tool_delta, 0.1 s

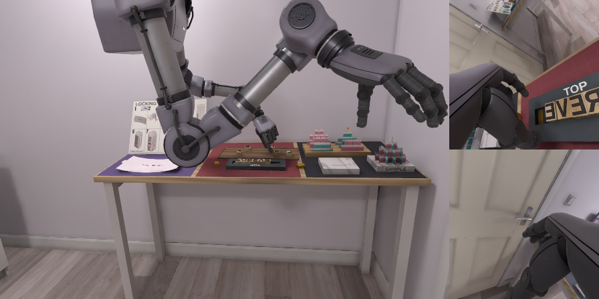R 278 107 479, 32 95 -2, 62 -23 -75, 96, tips 15 -12 123, 26 105 124, 5 106 125, -16 106 122, -40 102 103. L 172 375 1227, 31 95 -2, -21 9 97, 39, tips 15 -9 124, 24 -83 125, 5 -43 73, -11 -40 66, -27 -38 59. Base. Camera 462, -2 29 96, 100 6 0

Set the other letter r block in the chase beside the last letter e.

R500500500500500500500 L488510502489496464501t500500500i500500500m500500500r500500500l500500500 B500500500
